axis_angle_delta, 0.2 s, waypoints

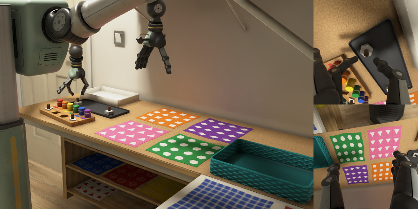R 380 -363 1111, 0 0 -100, 1 100 0, 126, tips 0 -75 145, 23 74 147, 0 74 147, -23 74 147. L 507 301 860, 0 0 -100, 84 -54 -1, 37, tips 0 28 145, 23 -103 129, 0 -26 147, -23 -102 129. Base. Camera -724 -1275 1373, 75 60 -28, 64 -77 3

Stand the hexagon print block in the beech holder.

right position: 0.0 0.0 -0.1; rotation: -0.63 -0.33 0.70 0.5
left position: 0.0 0.0 -2.5; rotation: -0.18 -0.96 -0.21 0.3; gripper: 3.7; thumb: 0.0 0.0 0.0; index: 0.0 0.0 0.0; middle: 0.0 0.0 0.0; ring: 0.0 0.0 0.0
